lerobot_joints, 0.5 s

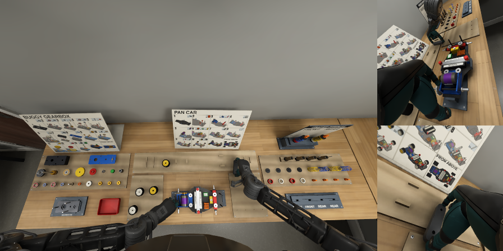R joints -24 54 -40 111 -23 -47 88, 277 -296 17, 0 0 -100, 99 -17 0, 55, tips 15 -2 125, 15 93 126, 6 43 68, -10 40 60. L joints -8 60 -83 134 -29 -44 47, 80 93 111, 0 0 -100, -58 82 0, 37, tips 15 -11 124, 15 -83 125, 6 -44 74, -10 -40 66. Torso joints 656. Base. Head 0 69. Camera 216 0 886, 36 0 -93, 0 -100 0
{"right_j1.pos": -23.7, "right_j2.pos": 54.2, "right_j3.pos": -39.5, "right_j4.pos": 111.4, "right_j5.pos": -23.1, "right_j6.pos": -46.6, "right_j7.pos": 87.7, "right_grip.pos": 58, "right_thumb_x.pos": 15.5, "right_thumb_y.pos": -1.9, "right_thumb_z.pos": 125.0, "right_index_x.pos": 15.1, "right_index_y.pos": 93.2, "right_index_z.pos": 125.7, "right_middle_x.pos": 6.4, "right_middle_y.pos": 43.5, "right_middle_z.pos": 68.2, "right_ring_x.pos": -9.7, "right_ring_y.pos": 40.3, "right_ring_z.pos": 60.2, "left_j1.pos": -8.1, "left_j2.pos": 60.2, "left_j3.pos": -83.0, "left_j4.pos": 134.1, "left_j5.pos": -29.4, "left_j6.pos": -44.5, "left_j7.pos": 47.0, "left_grip.pos": 38, "left_thumb_x.pos": 14.6, "left_thumb_y.pos": -11.5, "left_thumb_z.pos": 124.4, "left_index_x.pos": 14.7, "left_index_y.pos": -82.6, "left_index_z.pos": 125.5, "left_middle_x.pos": 6.2, "left_middle_y.pos": -43.5, "left_middle_z.pos": 74.0, "left_ring_x.pos": -9.7, "left_ring_y.pos": -40.1, "left_ring_z.pos": 65.7, "t1.pos": 656.2, "forward.pos": 0.0, "left.pos": 0.0, "turn_left.pos": 0.0, "pan.pos": -0.1, "tilt.pos": 68.8}

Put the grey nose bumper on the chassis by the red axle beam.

{"right_j1.pos": -29.9, "right_j2.pos": 59.7, "right_j3.pos": -38.0, "right_j4.pos": 123.7, "right_j5.pos": -24.0, "right_j6.pos": -52.8, "right_j7.pos": 88.2, "right_grip.pos": 42, "right_thumb_x.pos": 16.1, "right_thumb_y.pos": 20.9, "right_thumb_z.pos": 125.9, "right_index_x.pos": 16.3, "right_index_y.pos": 69.4, "right_index_z.pos": 125.6, "right_middle_x.pos": 6.5, "right_middle_y.pos": 43.5, "right_middle_z.pos": 63.8, "right_ring_x.pos": -9.7, "right_ring_y.pos": 41.3, "right_ring_z.pos": 57.2, "left_j1.pos": -8.2, "left_j2.pos": 60.3, "left_j3.pos": -83.0, "left_j4.pos": 134.1, "left_j5.pos": -29.4, "left_j6.pos": -44.5, "left_j7.pos": 47.0, "left_grip.pos": 38, "left_thumb_x.pos": 14.6, "left_thumb_y.pos": -11.7, "left_thumb_z.pos": 124.4, "left_index_x.pos": 14.8, "left_index_y.pos": -82.8, "left_index_z.pos": 125.5, "left_middle_x.pos": 6.3, "left_middle_y.pos": -43.7, "left_middle_z.pos": 74.1, "left_ring_x.pos": -9.8, "left_ring_y.pos": -40.0, "left_ring_z.pos": 65.8, "t1.pos": 656.3, "forward.pos": 0.0, "left.pos": 0.0, "turn_left.pos": 0.0, "pan.pos": -0.3, "tilt.pos": 68.8}
